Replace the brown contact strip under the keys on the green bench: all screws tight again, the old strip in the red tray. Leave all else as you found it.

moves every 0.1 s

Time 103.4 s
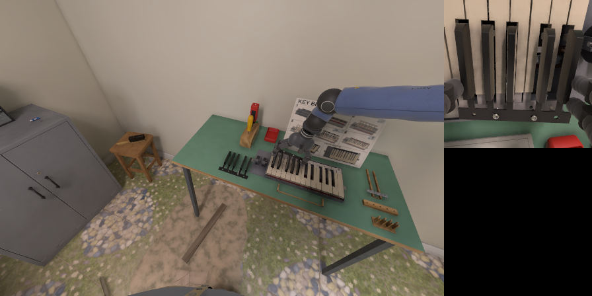C543 R587659404488598516410483540126t500424677i515572678m485572678e663535316

R498496501498500496500
R497496501497500495500
R497496501497500494500e489490510
R497494501497500494500
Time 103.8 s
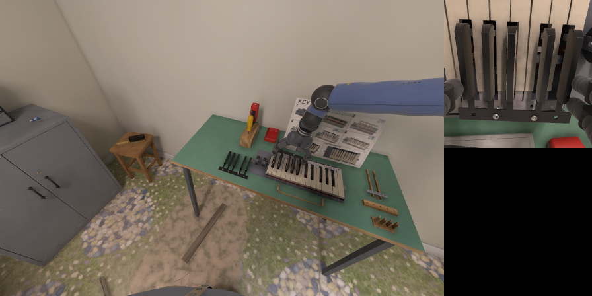C543 R587658404495599512409490540126t500424677i515572678m485572678e658531321

R497491501497500494500
R497488501497500495500
R497487501497500496500
R499491500
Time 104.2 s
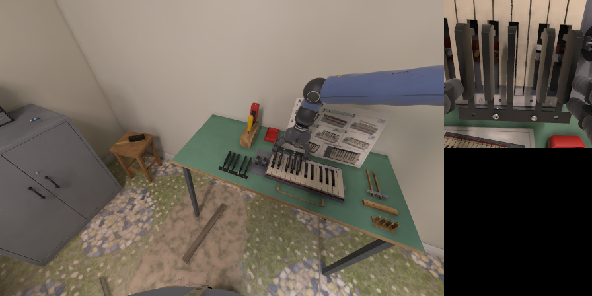C543 R586653404502600508409498541126t500424677i515572678m485572678e652527325

hold
R499499500
hold
hold
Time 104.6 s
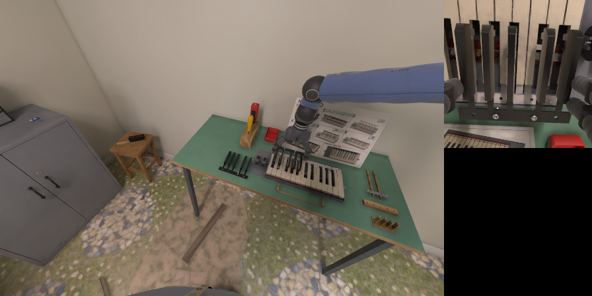C543 R586652404502600508409499541126t500424677i515572678m485572678e652526326

hold
R495489500499497499500
R488478501499492500500
R474477502499481500500t500522501i500480501m500482501e491483503
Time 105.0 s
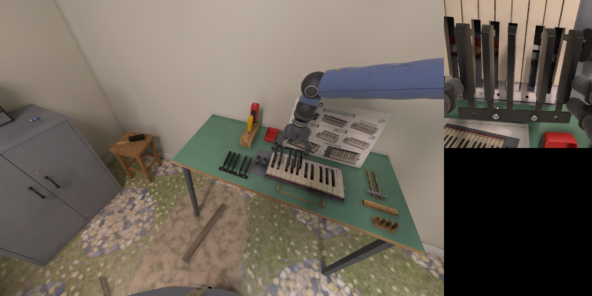C543 R584647404502600507406499535126t500424677i515572678m485572678e650523326

R462483502497471500500e482483511
R455489503497467500500e476487516
R454496503497466499500
R455499502497466499500
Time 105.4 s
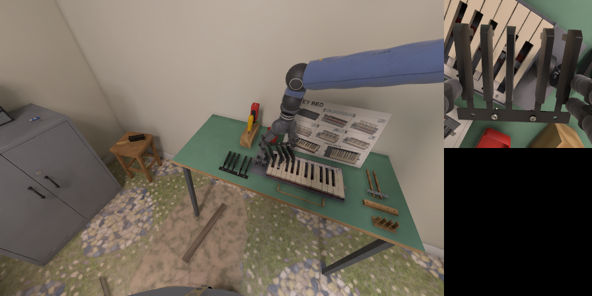C543 R566642405500600504401501487126t500422676i515571678m485571678e638516334

R454500502497466499500
R453502501497466499500e465491520
R453503501497466499500e463490519
R453503502497466499500e462492518
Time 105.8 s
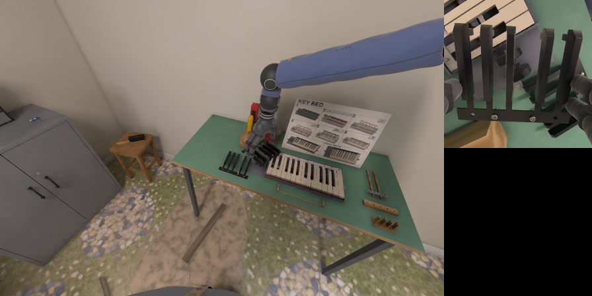C543 R545643405501600499422501438126t500422676i515571678m485571678e619513344

R454503501497466499500e462493516
R454504500499466498500e459492515
R454506498500467497500
R453506497501466497500
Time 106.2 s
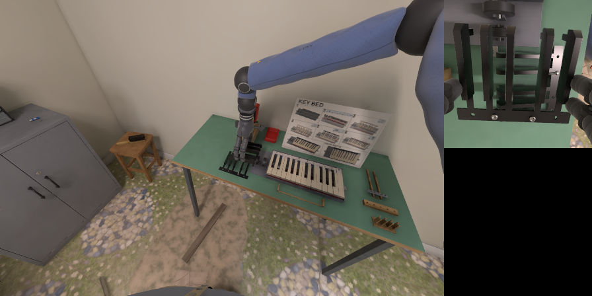C543 R525645405506600498464500407126t500422676i515571678m485571678e598509352

R453506497501466498500
R455507498501467498500e459491507
R454507498501467497500
R454507497501467497500
